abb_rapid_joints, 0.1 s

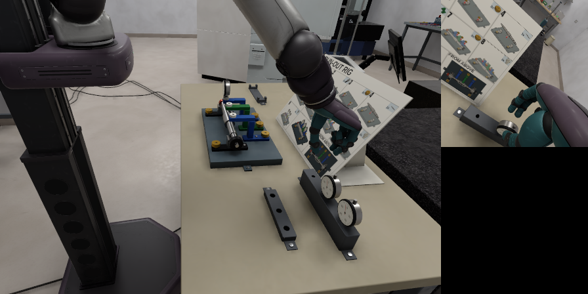R joints 51 56 18 83 36 14 -73, 586 -333 1028, 1 0 -100, 100 -9 1, 30, tips 15 24 124, 23 69 126, 6 69 125, -10 40 66, -22 39 60. Torso joints 879. Base. Camera 241 -740 1331, 20 81 -55, 98 -22 4
MoveAbsJ [51.2,56.1,17.8,83.2,36.2,14.1,-73.1], vmax, fine, tool0;
g_MoveTo 29.7;
Set_thumb [15.0,24.3,124.5];
Set_index [23.3,69.4,125.7];
Set_middle [6.2,68.6,124.9];
Set_ring [-9.7,40.4,66.3];
Set_little [-21.6,39.2,59.7];
Set_torso [878.8];
Set_base [0.0,0.0,0.0];

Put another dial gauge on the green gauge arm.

MoveAbsJ [49.9,61.1,14.0,74.7,37.8,18.7,-74.4], vmax, fine, tool0;
g_MoveTo 29.5;
Set_thumb [14.9,24.6,124.4];
Set_index [23.3,69.2,125.7];
Set_ring [-9.7,40.0,66.6];
Set_little [-21.4,39.2,59.7];
Set_base [0.0,-0.1,0.0];
